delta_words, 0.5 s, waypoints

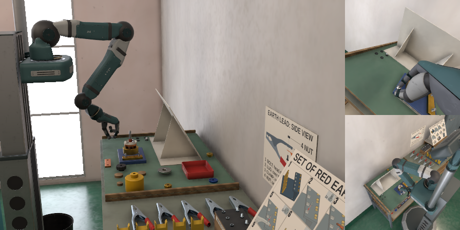R -297 591 1888, 0 98 21, 96 -6 26, 1, tips 15 36 124, 16 60 126, 7 44 66. Base. Camera 685, 0 25 97, 100 1 0

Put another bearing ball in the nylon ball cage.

R right 21 up 14 near 43 tipaway 9 cw 21 tipleft 1 close 1t501508498i501493498m500500500 B500500500
